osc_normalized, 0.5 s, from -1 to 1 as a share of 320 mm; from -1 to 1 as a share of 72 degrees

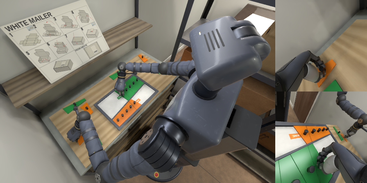R 518 -48 38, 1 1 -100, -47 88 0, 7, tips 15 35 124, 23 56 125, 6 57 125, -10 43 56, -22 42 51. L 523 394 33, 0 0 -100, -25 -97 0, 6, tips 15 -34 124, 24 -56 126, 6 -55 125, -10 -40 61, -21 -40 55. Base. Camera 82 324 889, 34 -45 -83, -78 -62 1

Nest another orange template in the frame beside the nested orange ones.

[0.001, 0.001, 0.023, 0.000, 0.000, 0.000, 0.65, -0.003, -0.046, 0.010, 0.004, 0.030, 0.006, 0.003, 0.030, 0.007, 0.000, 0.000, 0.000, 0.000, 0.000, 0.000, -0.009, -0.036, 0.155, 0.000, -0.001, -0.055, 1.00, -0.003, 0.003, 0.000, 0.000, 0.000, 0.000, 0.002, -0.004, 0.002, 0.001, -0.003, -0.012, -0.002, -0.001, -0.012, 0.000, 0.000, 0.000]
